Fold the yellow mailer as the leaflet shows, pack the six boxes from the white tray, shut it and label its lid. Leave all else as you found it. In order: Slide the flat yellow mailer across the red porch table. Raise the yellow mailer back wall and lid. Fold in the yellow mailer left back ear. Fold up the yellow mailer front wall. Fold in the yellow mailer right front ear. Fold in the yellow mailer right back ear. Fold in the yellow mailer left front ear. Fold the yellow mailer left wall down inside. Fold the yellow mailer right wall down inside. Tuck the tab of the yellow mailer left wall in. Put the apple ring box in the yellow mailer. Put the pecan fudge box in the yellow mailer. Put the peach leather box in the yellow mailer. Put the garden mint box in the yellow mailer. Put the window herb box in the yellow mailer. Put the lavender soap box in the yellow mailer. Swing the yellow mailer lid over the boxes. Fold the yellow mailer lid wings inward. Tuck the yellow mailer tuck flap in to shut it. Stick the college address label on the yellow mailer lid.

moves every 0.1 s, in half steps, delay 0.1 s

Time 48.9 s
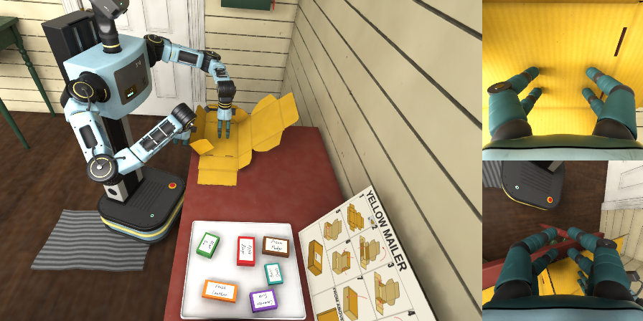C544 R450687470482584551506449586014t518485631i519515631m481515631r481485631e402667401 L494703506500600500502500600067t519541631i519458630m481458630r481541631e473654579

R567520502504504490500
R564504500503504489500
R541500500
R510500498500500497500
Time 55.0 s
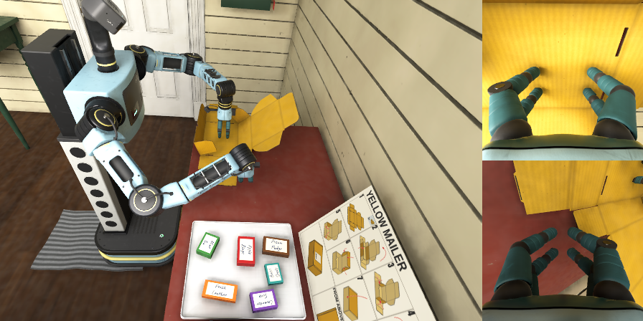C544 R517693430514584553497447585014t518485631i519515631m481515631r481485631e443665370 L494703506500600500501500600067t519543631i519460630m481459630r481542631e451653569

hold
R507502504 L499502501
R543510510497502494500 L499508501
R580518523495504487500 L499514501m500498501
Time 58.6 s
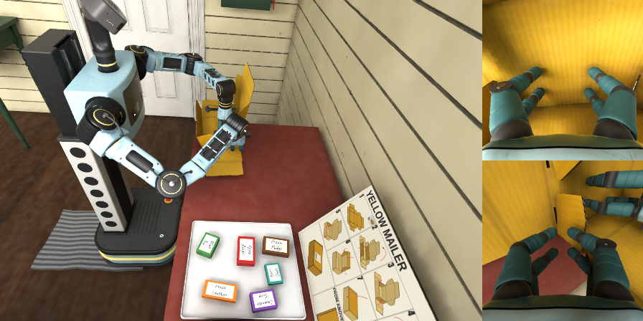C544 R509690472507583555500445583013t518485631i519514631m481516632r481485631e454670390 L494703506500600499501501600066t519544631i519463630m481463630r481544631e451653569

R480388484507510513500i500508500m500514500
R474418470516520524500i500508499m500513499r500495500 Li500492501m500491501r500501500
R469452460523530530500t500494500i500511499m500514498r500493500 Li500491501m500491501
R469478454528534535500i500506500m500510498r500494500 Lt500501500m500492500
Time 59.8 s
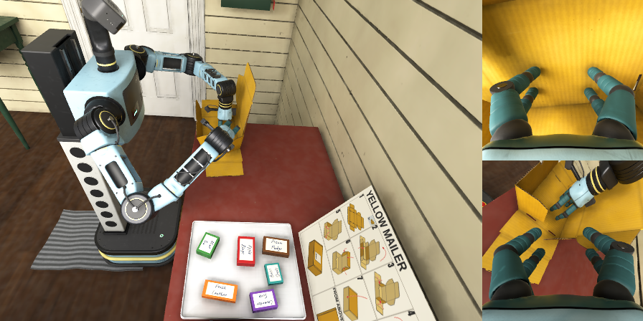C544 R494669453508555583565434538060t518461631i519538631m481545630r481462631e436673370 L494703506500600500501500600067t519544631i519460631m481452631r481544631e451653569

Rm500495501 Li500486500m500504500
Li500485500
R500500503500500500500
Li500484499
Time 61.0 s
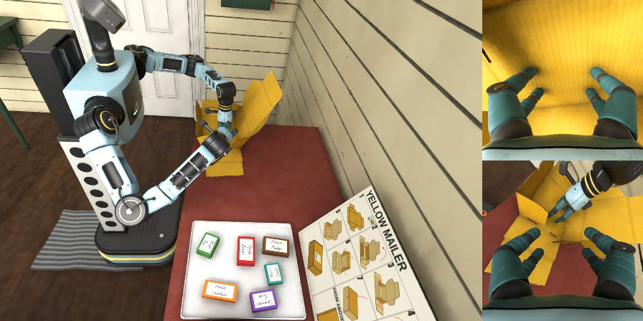C544 R493669452508553584568435534063t518460631i519539631m481540631r481461631e432674368 L495703501500600500507500600076t519547631i519456631m481461630r481547631e453654565

R504508487491492492500t500505500i500491500m500491500r500508500 L509516459500510500500t500495500m500491501r500495500
R506516476484484482500t500504500i500495500m500495500r500505500 L506516462501510501500t500495500i500497501m500490501r500495500
R508522466477478475500t500505500i500496500m500495500r500504500 L503514470i500495501r500495500
R509526464474474472500t500504499i500494499m500494499r500506499 L500510483t500496501i500494501m500488501r500495500
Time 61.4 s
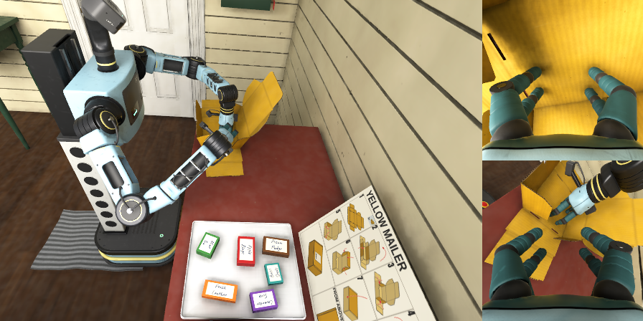C544 R494670450507556582563434540055t518463631i519534631m481535631r481465631e433673368 L497703495500600500512500599067t519545631i519462630m481461631r481545631e456654560

R510528463472474474500t500511498i500483497m500483497r500517497 L500498492i500493500m500487500
R513528466472474474500t500505500i500495500m500495500r500505500 L497486500i500493500m500486500
R515528470475476474500t500504501i500499501m500498501r500502501 L492482529501492499500i500497500r500502500
R518532475477476475500t500504500i500496500m500495500r500505500 L486484561500482500500t499500500m500500499
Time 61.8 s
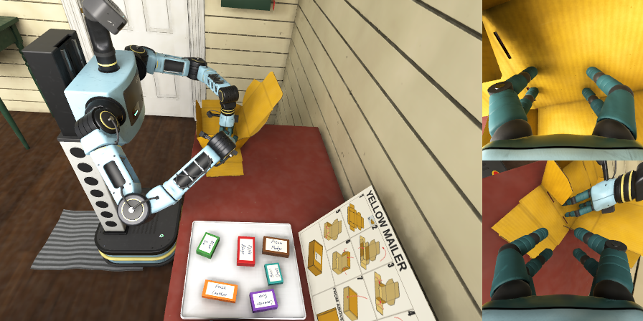C544 R497676443505569572542433561037t518472631i519525630m481525630r481475630e434670366 L497702494500600500513500599070t519542631i519455631m481450631r481541631e457654558

R522536482478478477500t500504500i500499501m500498501r500502501 L485498574500478500500t500502500i500501500m500506500r500503500
R531542488480478478500t500506498i500491498m500491498r500509498 L488510565499480501500m500507500
R539548490482480478500t500504501i500498501m500498501r500502501 L493522540m500505500
R542552493484480479500t500504500i500494499m500493499r500507499 L496526518
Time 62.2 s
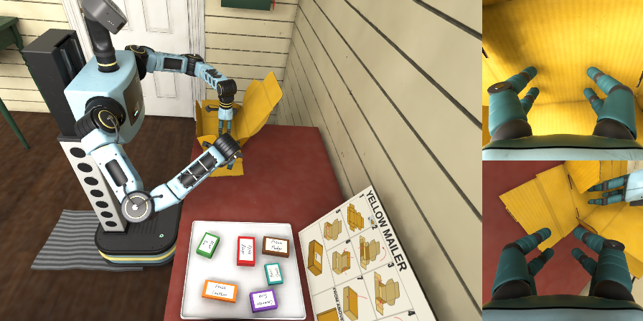C544 R501683439505577564524437574028t518477630i519521630m481521630r481479630e437669367 L495702505500600499501501600072t519543632i519455631m481454631r481543631e452653567

R544554495485482481500t500510497i500485495m500484495r500516494 L497520506
R547556497485482481500t500505500i500497500m500496500r500504500 Lt500502500
R548556499485482481500i500499502m500499502
R545554499484482482500t500501502i500503503m500504503r500496503 L497516503
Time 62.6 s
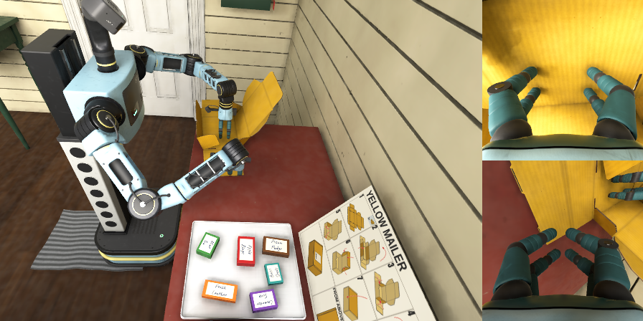C544 R508691438507581559509441580012t518484629i519512628m481511628r481489628e440670371 L495703506500600500500500600071t519543631i519456631m481455631r481543631e451654568

R531536499488488486500t500502499i500496499m500496499r500504499 Lt500502500
Rt501500500i500501500m500500501r500499500 Lm500501500
Rt500500501i500501501m500501501r500499501 Lt500503500
Rt500500501i500502501m500503501 L497516503500500500500r500501501
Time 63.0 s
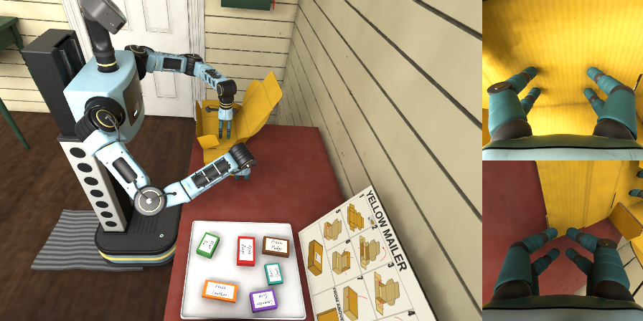C544 R514698437509584554497446584013t519485630i519514630m481513631r481487630e443670374 L495703506500600500500500600071t519543631i519456631m481455631r481544631e451654568

Lm500501501
Li500501501
Lt500503501
R500498503
R502498504 Lm500501500
hold
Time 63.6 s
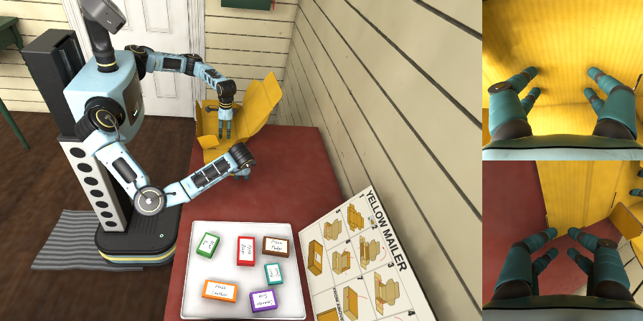C544 R514698437510584553497447584014t518485631i519515631m481515631r481485631e443670374 L495703506500600500500500600072t519544631i519456631m481456631r481544631e451654568

Lm500501500r500501500
hold
Lt500502500
hold
R499498516500498500500 L497508503
R500498535501492501500 L497494503
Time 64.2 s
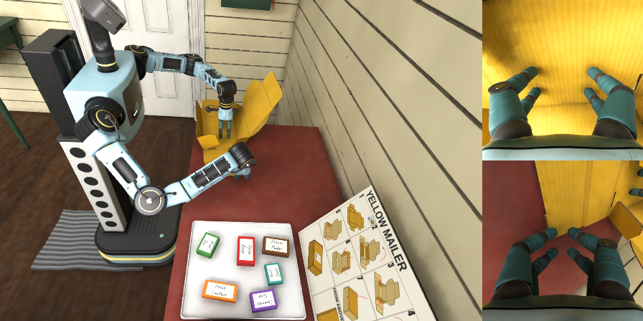C544 R514698438509584554497446584014t518485631i519515631m481515631r481485631e443670375 L495703506500600500500500600072t519544631i519456631m481456631r481544631e451654568

R501498554500488503500 L492486520500496500500
R500496564500486503500 L481484546500486500500
R498496567499488501500 L475490559500480500500t500499500e467484549
R496496565500488500500 L476504554500482500500t500498500i500499500m500499500e466492545
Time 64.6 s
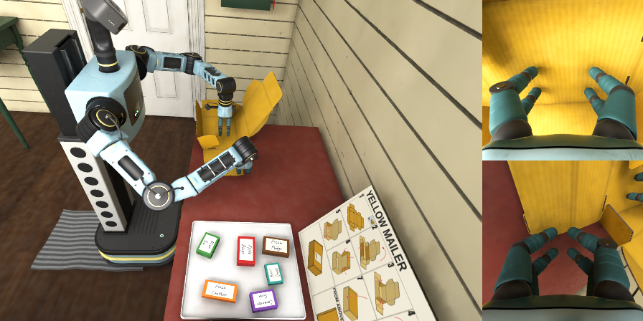C544 R515698447504584554492446584014t518485631i519515631m481515631r481485631e447671379 L493701510500600500495500600073t519546631i519457632m481457631r481544631e450653571

R490494563500490503500 L484516537500488500500r500499500
R480492559500492503500 L492524520
R466488556500494506500 L496522507
R453482549500496506500
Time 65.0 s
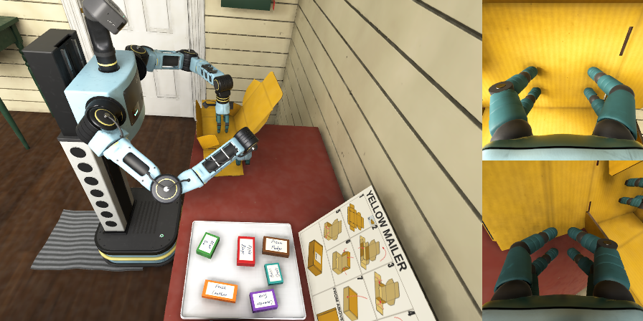C544 R513697458500584554488446584014t518485631i519515631m481515631r481485631e451671386 L491703516500600500488500599072t519544631i519455631m481456631r481544631e445653577

R449482551500498508500 Li500501500r500501500
R452484556
R464488567500498506500 Lt500501500i500501500
R477492574
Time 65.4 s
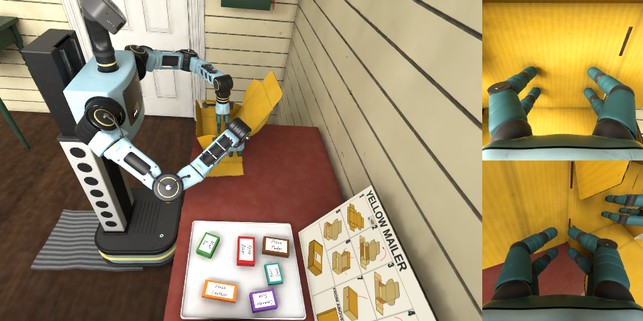C544 R504694467496584554489446583014t518485631i519515631m481515631r481485631e452672389 L491703516500600500488500599072t519544631i519455631m481456631r481544631e445653577

R489500578
R501508578501500499500 Li500501500
R515516575501502496500 Li500502500
R527524567501502493500 Lm500501500
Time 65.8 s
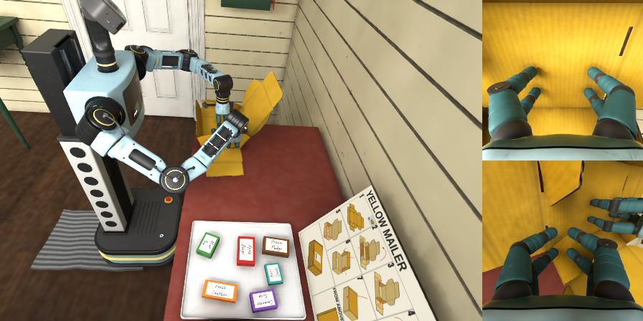C544 R503694480495584554489446583014t518485631i519515631m481514631r481485631e455672397 L491703516500600500488500599072t519544631i519455631m481456631r481544631e445653577

R528524552500502492500m500502501
R519516529 Lt500501500
hold
hold
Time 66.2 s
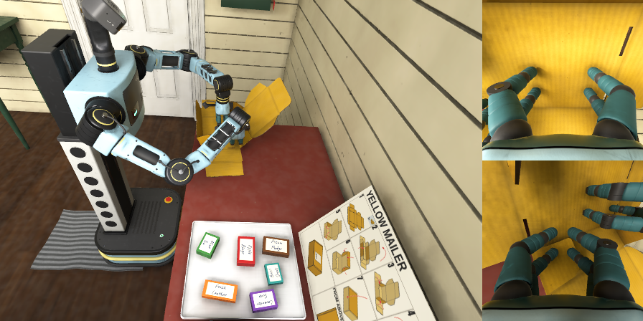C544 R507697488498584554488446583014t518485631i519515631m481515631r481485631e457671405 L491703516500600500488500599072t519544631i519455631m481456631r481544631e445653577

R501500501 Lr500501500
hold
hold
Li500503501
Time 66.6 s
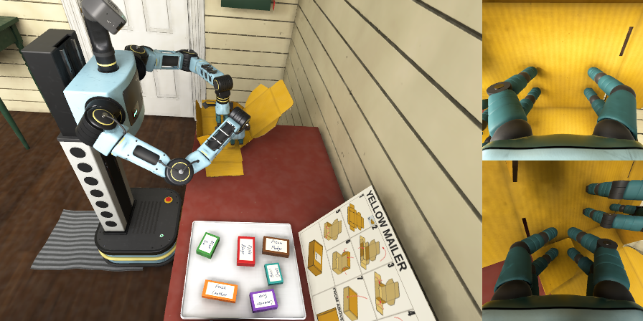C544 R507697488499584554488446583014t518485631i519515631m481515631r481485631e457671405 L491703516500600500488500599072t519544631i519455631m481456631r481544631e445653577

Lt500501501
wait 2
Lm500501501r500501501
R496478496
R490440488500500503500
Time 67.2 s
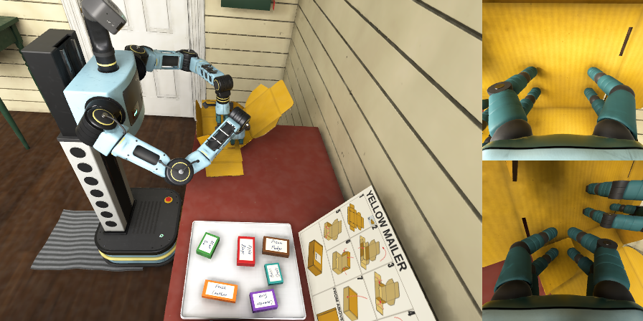C544 R507697488499584554488446583014t518485631i519515631m481515631r481485631e457671405 L491703516500600500488500599072t518544631i519455631m481456631r481544631e445653577

R485402483
R488382486502500504500r500499500 Lr500501500
R488388483506506511500t500495500i500505501m500505500r500495500 Li500503501
R485410472513518521500
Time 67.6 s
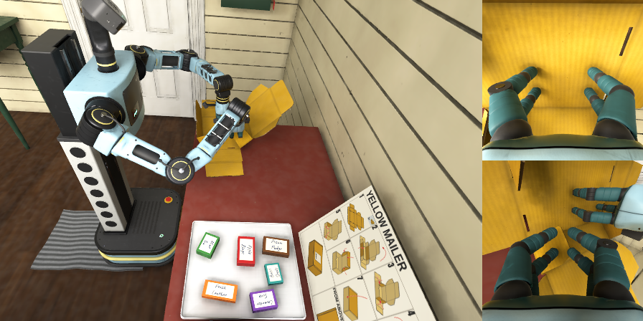C544 R506684486498584555489446583014t518485631i519515631m481515631r481485631e459667404 L491703516500600500488500599072t518544631i519456631m481456631r481544631e445653577

R482440461521528531500t500491500i500509500m500509500r500491500
R480466454524534536500i500507500e478522454 Lt501502500i500504500
R480484451525534538500t500491500i500510500m500510500r500490500
R480492451525536540500t500493500
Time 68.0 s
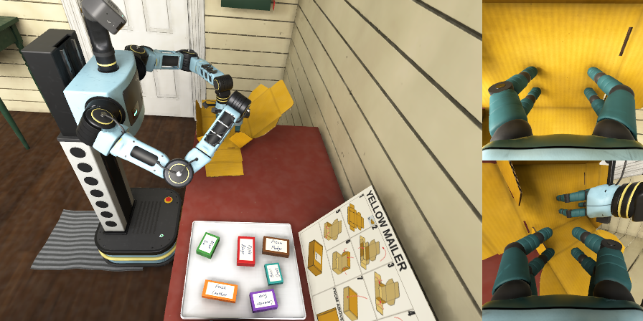C544 R503671480495577563509437577030t518477631i519522631m481523632r481477631e458667399 L491703516500600500488500599072t518544631i519456631m481456631r481544631e445653577

R480494451527536539500t500491500i500510500m500509500r500490500
R479494452527536539500t500493500m500507500
R479496452527536539500t500491500i500510500m500510500r500490500 Lr500499500
R479496452527536539500t500493500i500508500
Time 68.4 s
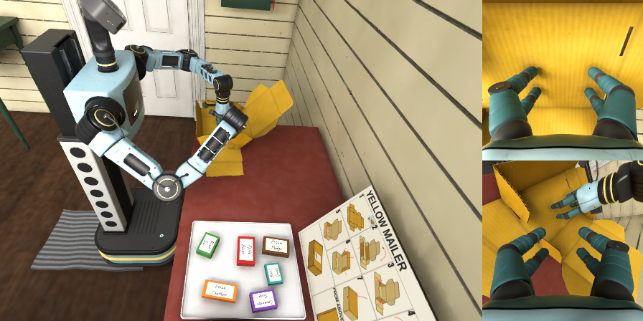C544 R499669471494565576540432561049t518467631i519532631m481532632r481468631e451674390 L491703516500600500488500599072t519544631i519456631m481456631r481545631e445653577

R483496462519528532500 Lm500499500
R490498479512516519500
R496500493
hold
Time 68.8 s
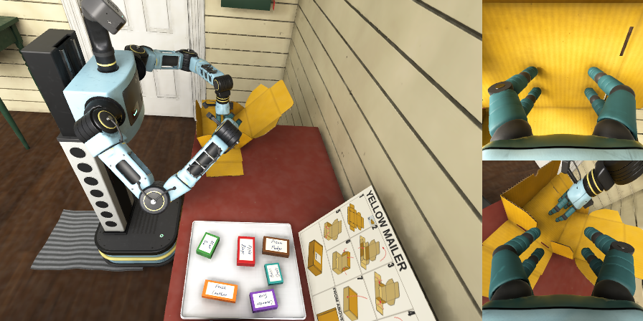C544 R496668464497554584562435544063t518460631i519539631m481539632r481461631e443679384 L491703516500600500488500599072t519544631i519456631m481456631r481545631e445653577

Lt500501500
hold
R504500507503502508500t500497500i500503500m500503500r500497500 Lr500499500
R510504515506506522500
R516506524511508535500t500495500i500505500m500506500r500494500
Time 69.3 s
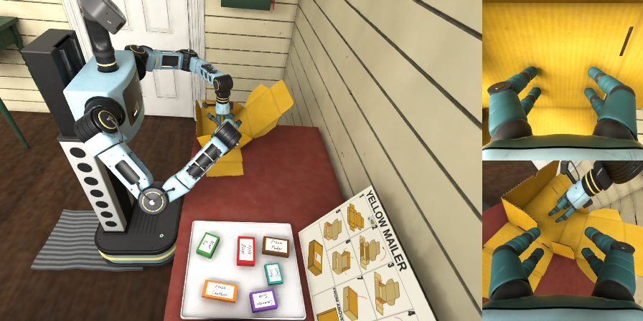C544 R496669464497553585564436542064t518460631i519540631m481540632r481460631e443679384 L491703516500600500488500599072t519544631i519456631m481456631r481545631e445653577

R518508528514510541500 Lr500498500
R518508528514510543500t500494500i500506500m500506500r500494500
R518508528514510543500t500496500
R518506528514510543500t500494500i500506500m500506500r500494500
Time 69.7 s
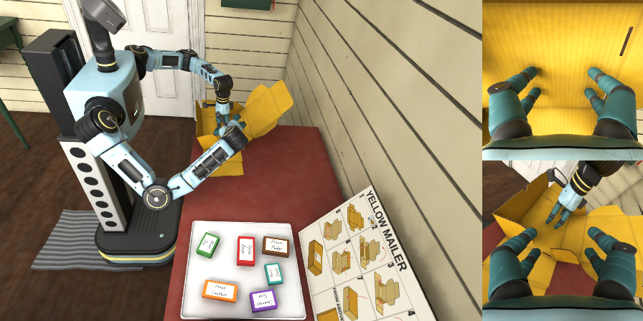C544 R499670468490545589579449534075t518454631i519545631m481545632r481455631e444680389 L491703516500600500488500599072t519544631i519456631m481456631r481544631e445653577

R519508529515510542500
R518508528515512542500t500495500i500506500m500506500r500494500
R518508528514512543500
R518508528514512543500t500495500i500506500m500506500r500494500 Lr500498501
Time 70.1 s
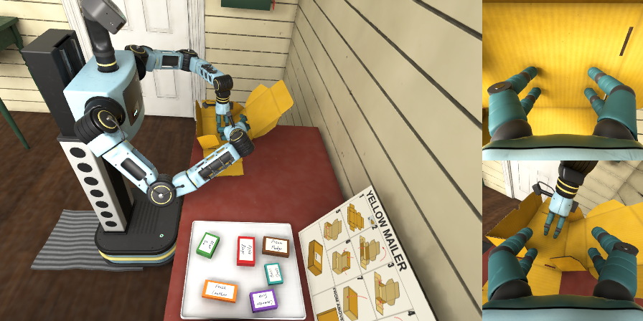C544 R502671473485533593592469526086t518448631i519551632m481551632r481449632e446681394 L491703516500600500488500599072t519544631i519456631m481456631r481544631e445653577

R518508528514510543500m500504499
R518508528514510543500t500494499i500506499m500506499r500494499 Lt501501501
R518508528514510543500
R515516528514510543500t500495500i500505500m500505500r500495500 Li500504501
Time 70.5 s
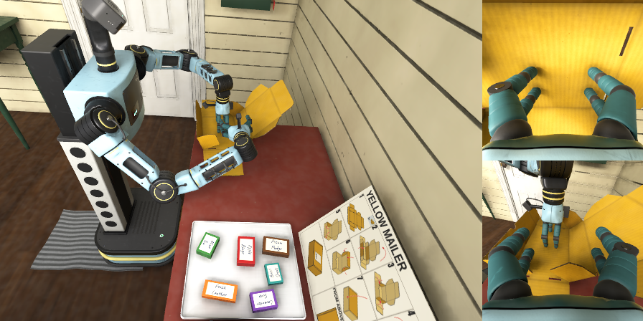C544 R506672478484520597598493518097t518443631i519557632m481557631r481443632e446683399 L491703516500600500488500599072t519544631i519456631m481456631r481544631e445653577

R513530527514510541500i500504500r500496500
R501538520511508532500
R483538509506506520500m500501500 Li500505500r500498500
R466528501502504507500
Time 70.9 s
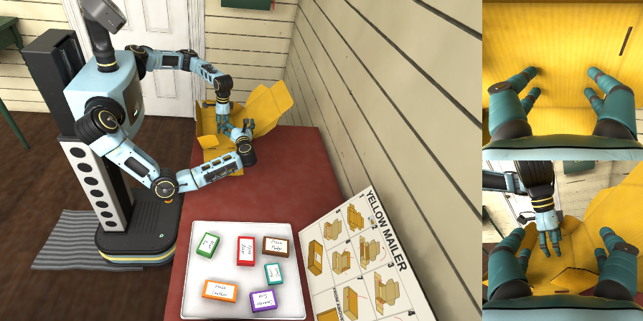C544 R508676482485508599598516513108t518438631i519562631m481562631r481438631e445685404 L491703516500600500488500599072t519544631i519455631m481456631r481544631e445653577

R453512497500502497500
R448502494501500493500
R443502493
R443504493500498503500 Lt500502500
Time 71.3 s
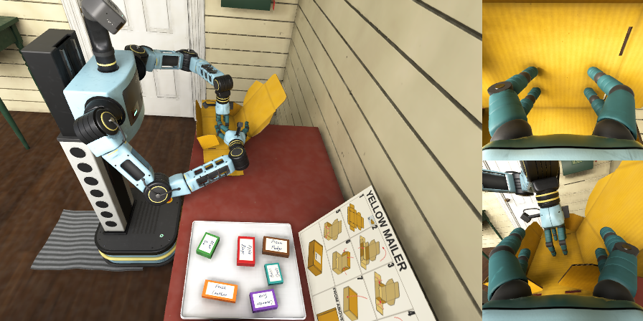C544 R501678482487507599598516511108t518438631i519562631m481563631r481438631e438690401 L491703516500600500488500599071t519544631i519456631m481456631r481544631e445653577

R445506494500498508500 Li500504501
R450510494499498510500
R462514497499498510500
R474516498499498501500t500503500i500495501m500495501r500505501 Li500503501
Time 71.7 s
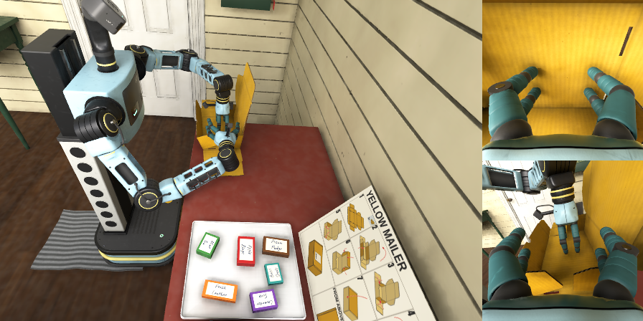C544 R492679481487507599598518511108t518438631i519562631m481562631r481438631e431694397 L491703516500600500488500599071t519544631i519457631m481456631r481544631e445653577

R484516499503500489500t500507502i500489503m500489503r500511503
R492516500502500483500t500508502i500487503m500486503r500513503
R496514502t500509501i500487502m500486502r500514502
R500510503500498494500t500505501i500493501m500492501r500507501
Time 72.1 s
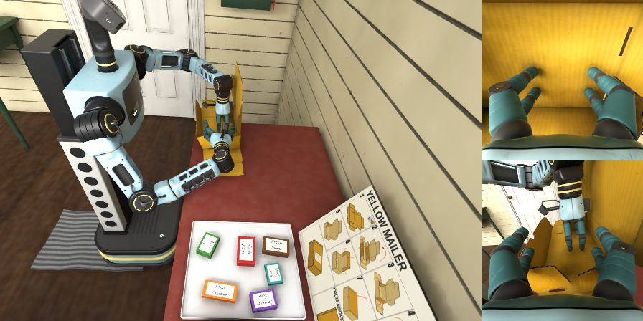C544 R488681480488507599598513511094t518444633i519554633m481555633r481446633e427695396 L491703516500600500488500599071t519544631i519457631m481456631r481544631e445653577

Rt500505500i500493500m500492500r500507500
R502506504i500496499r500504499
Rt500504499i500494499m500493499r500506499 Li500502500
R502506504500500500500i500497499r500503499 Lt500502500
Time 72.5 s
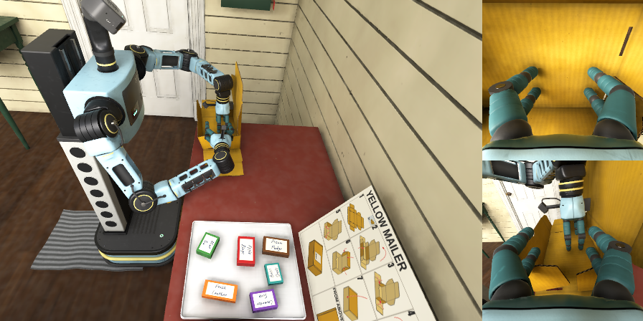C544 R488682480487507599599510512078t518451633i519545634m481547633r481455634e427695396 L491703516500600500488500599071t519544631i519457631m481456631r481544631e445653577

Rt500505499i500494499m500492499r500506499
R503506503t500505499i500495499m500493499r500506499
Rt500496499i500509498m500509498r500490498
R503506503501500499500t500496499i500508498m500510498r500489498
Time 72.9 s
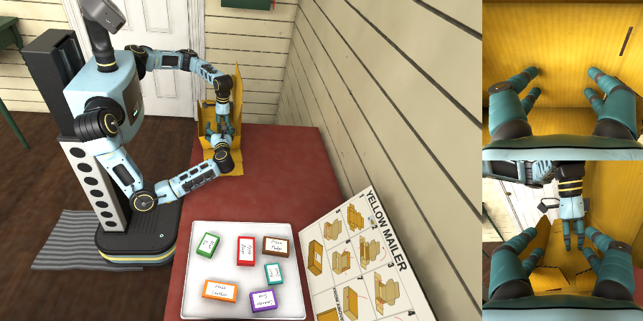C544 R489682481487507599599510512067t518456632i519539633m481541632r481460632e428695396 L491703516500600500488500599071t519544631i519457631m481456631r481544631e445653577

Ri500508499m500511499r500488498
Rt500502499i500501499m500506498r500495498 Li500501501
R506508503t500502500i500499500m500505499r500499499 Lr500499500
Rt500504500i500496500m500499500r500505500
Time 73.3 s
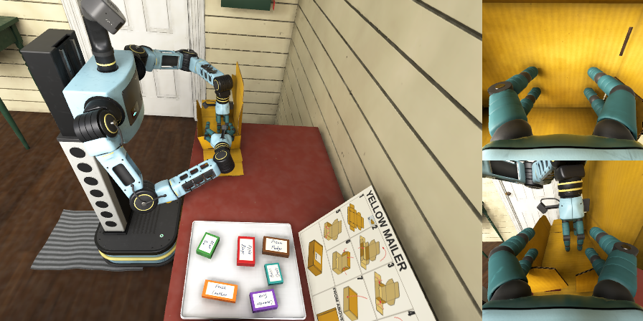C544 R489682481488507599599509512078t518453631i519547631m481546631r481450631e428695397 L491703516500600500488500599071t518544631i519457631m481456631r481544631e445653577

R506508503500500497500t500504500i500495500m500496500r500507501
Rt500507500i500490500m500490500r500513501
R506508503t500510500i500485499m500486499r500517500
R503508503501498499500t500509500
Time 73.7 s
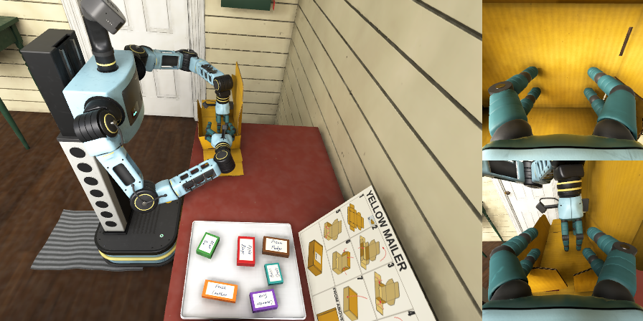C544 R490682481488507599599508511068t518458631i519542631m481539631r481456631e428695397 L491703516500600500488500599071t518544631i519457631m481456631r481544631e445653577

R503508503503498497500t500500501i500501500m500503500r500499500
Rt500499500i500504500m500505500r500497500
R503506503500500497500m500506501 Li500500501
R503508503500500497500t500503499i500499500m500502500r500500501
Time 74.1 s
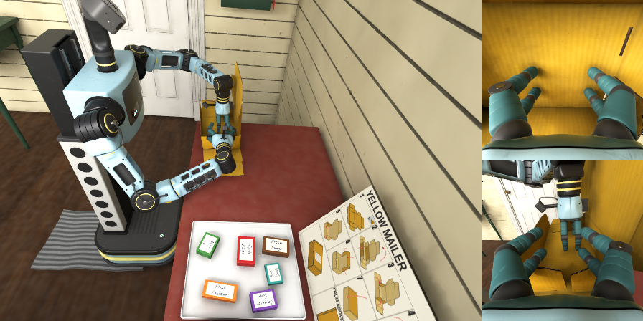C544 R490682481487507599599507512056t518463631i519535631m481534631r481465631e429695397 L491703516500600500488500599071t518544631i519457631m481456631r481544631e445653577

R504508504501500496500t500502500m500502501 Lt501503500
R504508504501500496500i500497500m500498500r500503500
R504508504501500496500t500505500i500492500m500492499r500509499 Li500499500
R504510507t500508499i500487499m500488498r500513498 Lm500501500
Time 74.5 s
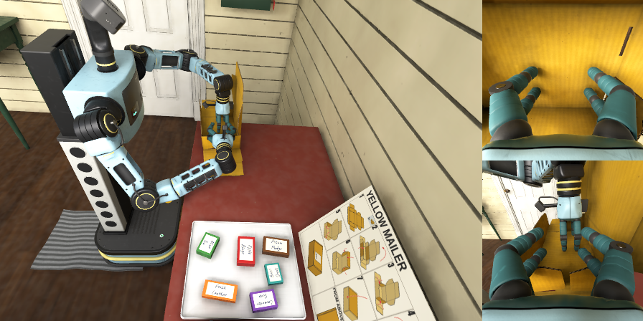C544 R491682481488507599599505512053t518465631i519534631m481532631r481466632e429695398 L491703516500600500488500599071t519544631i519457631m481456631r481544631e445653577

R503512514500500503500t500510498i500486497m500487497r500514497
R500510517t500499500i500503500m500506501r500496500 Lt500502500
Rt500496501i500507501m500511502r500491501
Rm500514503r500488502 Lr500499501
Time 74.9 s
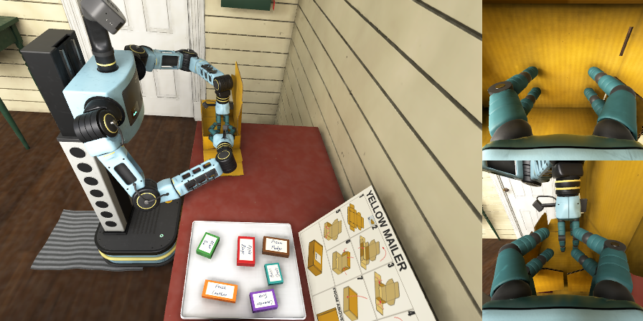C544 R491683483488507599599504512033t518473630i519523629m481522629r481477629e429695399 L491703516500600500488500599072t519545631i519457631m481456631r481544631e445653577

Rm500512502r500491502
Rm500510501r500494501
Rm500509500
Lt500501500
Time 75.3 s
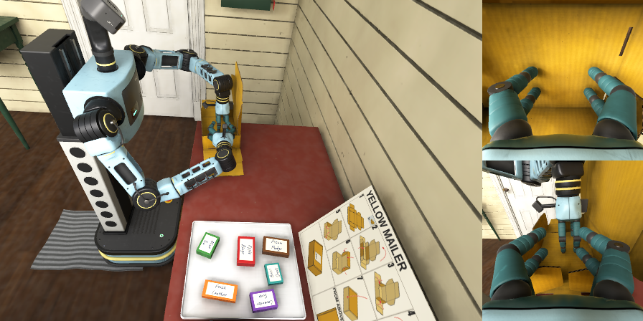C544 R491683484488507599599504512046t518469631i519531631m481531632r481467632e429695399 L491703516500600500488500599072t519545631i519456631m481456631r481544631e445653577

hold
L499504501t500504500i500496500m500498500r500503500
Rm500506499r500499499 L499480501
L499456501t500499500i500499500m500501500r500501500
Rr500500499 L500432500t500496500i500502500
